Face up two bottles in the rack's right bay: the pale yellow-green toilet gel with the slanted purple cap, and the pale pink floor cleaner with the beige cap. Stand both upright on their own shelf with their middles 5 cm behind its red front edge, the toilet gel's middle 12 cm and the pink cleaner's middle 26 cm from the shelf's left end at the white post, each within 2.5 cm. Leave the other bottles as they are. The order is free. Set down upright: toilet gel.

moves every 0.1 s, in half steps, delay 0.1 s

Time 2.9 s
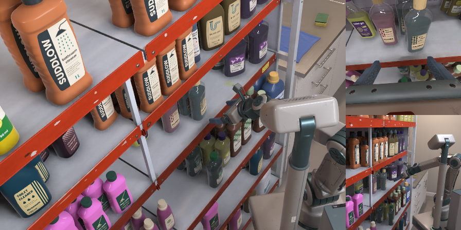C546 R502782517437556553564500577102e586718419

R429524509502504503500
R461512504502502503500
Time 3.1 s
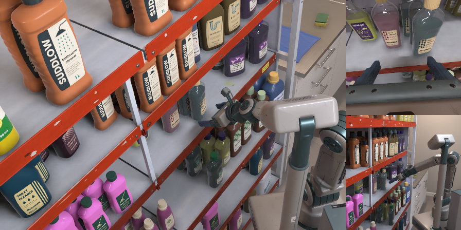C546 R494785518437555555566500576102e585716428

R480504502e511494542
R488504503501500502500e517494541
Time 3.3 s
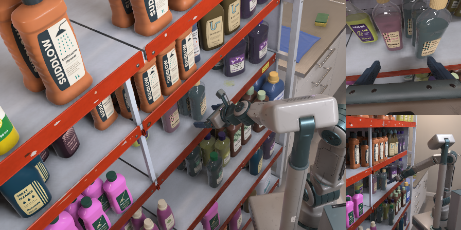C546 R492785518437554555566500575102e586715432

R489506504e517496541
R486506504503500501500e514498540
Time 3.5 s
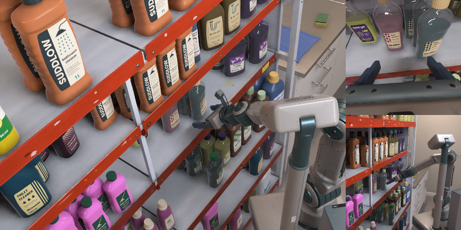C546 R491786518437554555566501575102e587715434

R483506503e506498538
R483506503503500501500
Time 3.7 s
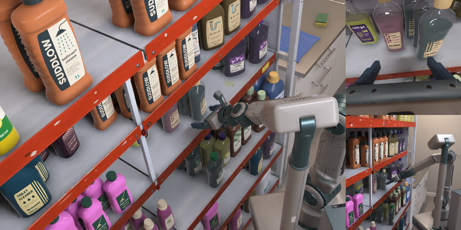C546 R489787519436553556566500575102e588715440

R485506502503502501500
R487506501
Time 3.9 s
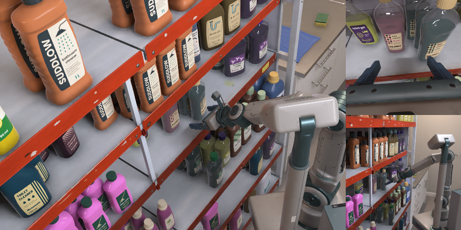C546 R487787519437553557567500575102e587714442

R487506501502500503500
R486506504
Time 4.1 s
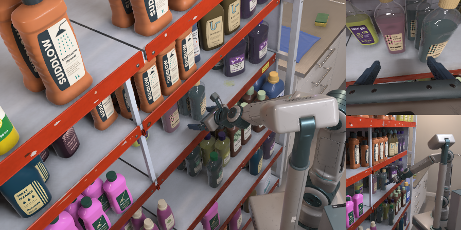C546 R486788519436552557567500574102e586714443

R485506502501500502500
R470512508506504506500
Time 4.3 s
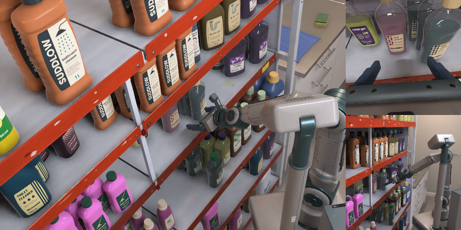C546 R484789520436551557567500574102e585715444

R444524514510504510500
R432530518512504514500
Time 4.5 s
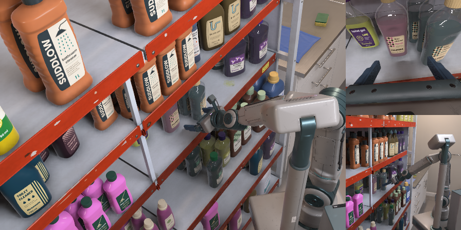C546 R479791521435547560568500573102e579715448

R438528517513504515500
R462518510511502512500
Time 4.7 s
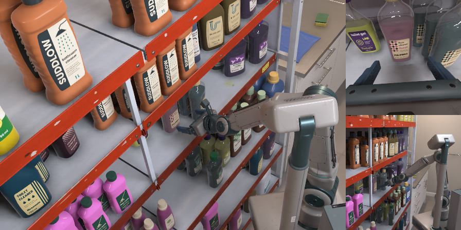C546 R472794523434541563569500572102e571716451

R484508505
hold
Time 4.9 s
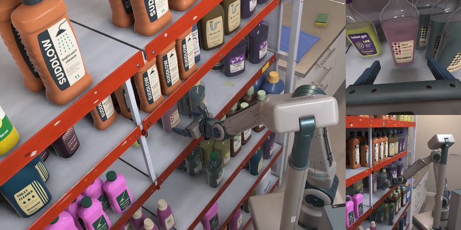C546 R470795523433538564569500572102e568717453

hold
hold
